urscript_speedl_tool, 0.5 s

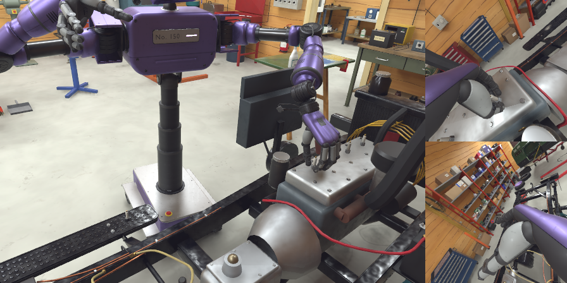R -357 185 1141, 80 27 -54, -59 14 -80, 168, tips 26 -19 216, 37 182 218, 7 183 219, -22 184 213, -49 181 180. L 500 777 1263, 2 100 3, -56 -1 83, 26, tips 26 -56 218, 37 -108 219, 7 -108 219, -22 -109 213, -48 -113 191. Camera 1677, 2 47 88, 100 -5 0

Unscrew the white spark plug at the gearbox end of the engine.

speedl(in_tool([0.000, 0.000, 0.000, 0.00, 0.00, 0.00]), a=5) # right
rq_move(0) # right
set_thumb([0.000, 0.000, 0.000]) # right
set_index([0.000, 0.000, 0.000]) # right
set_middle([0.000, 0.000, 0.000]) # right
set_ring([0.000, 0.000, 0.000]) # right
set_little([0.000, 0.000, 0.000]) # right
speedl(in_tool([-0.002, 0.005, 0.000, 0.01, 0.00, 0.96]), a=5) # left
rq_move(215) # left
set_thumb([0.000, 0.000, 0.000]) # left
set_index([0.000, 0.000, 0.000]) # left
set_middle([0.000, 0.000, 0.000]) # left
set_ring([0.000, 0.000, 0.000]) # left
set_little([0.000, 0.000, 0.000]) # left
